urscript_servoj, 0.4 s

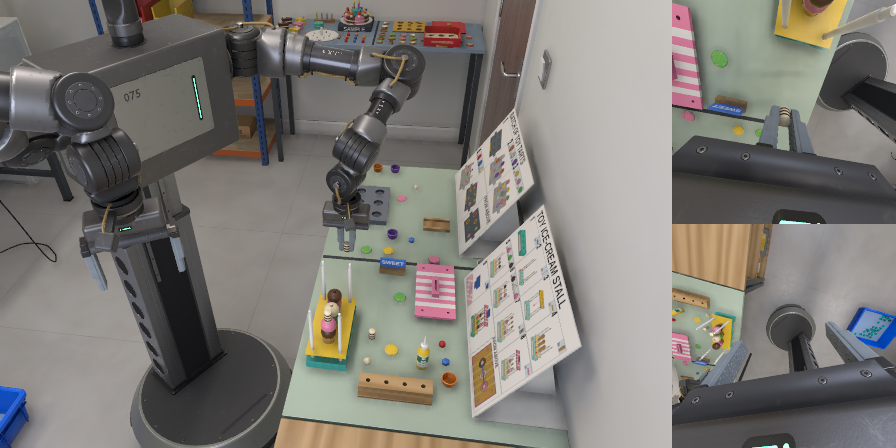R joints 139 36 -126 129 -62 27 -154, 416 -260 436, 0 0 -100, -47 -88 0, 110. L joints 84 39 -117 121 -65 -19 112, 393 263 138, 0 0 -100, -84 -54 0, 14. Torso joints 860. Base. Camera 1069 -507 1019, -53 58 -62, 74 67 -2
servoj([2.4243, 0.6218, -2.2044, 2.2577, -1.0860, 0.4687, -2.6890]) # right
rq_move(0) # right
servoj([1.4703, 0.6808, -2.0351, 2.1135, -1.1429, -0.3331, 1.9471]) # left
rq_move(222) # left
set_torso([0.860])
set_base([0.000, 0.000, 0.0000])

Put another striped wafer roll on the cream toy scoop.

servoj([2.4259, 0.6226, -2.2042, 2.2570, -1.0864, 0.4707, -2.6902]) # right
servoj([1.6112, 0.4959, -1.9327, 2.0731, -1.2497, -0.1292, 2.1175]) # left
rq_move(255) # left
set_base([0.000, 0.000, 0.0003])
